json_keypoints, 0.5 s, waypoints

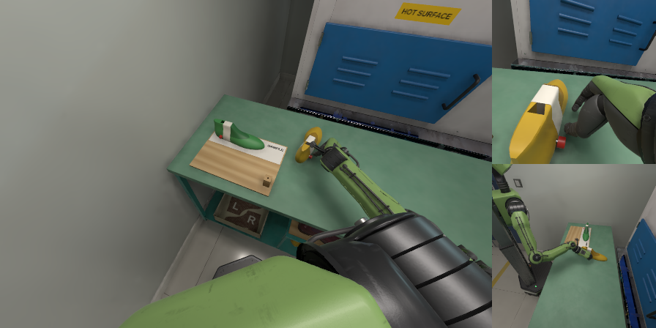R 485 -485 34, 44 2 -90, 40 -90 18, 15, tips 15 26 125, 15 68 125, 7 44 74, -10 40 66. Base. Camera 118 -23 657, 53 -18 -83, -31 -95 0
{"arm": {"points": [432.1, -487.5, 141.7, 477.9, -469.3, 30.9, 492.1, -501.0, 37.2], "thumb": [14.9, 25.5, 124.5], "index": [14.6, 68.2, 124.9], "middle": [6.6, 43.5, 74.0], "ring": [-10.0, 39.9, 65.9]}, "base": [0.0, 0.0, 0.000]}

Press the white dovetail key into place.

{"arm": {"points": [438.4, -483.6, 141.5, 484.1, -465.7, 30.7, 498.3, -497.0, 36.9], "thumb": [14.9, 25.9, 124.6], "index": [14.4, 68.4, 124.8], "middle": [6.7, 42.6, 73.0], "ring": [-10.0, 39.9, 66.0]}, "base": [0.1, 0.0, -0.001]}
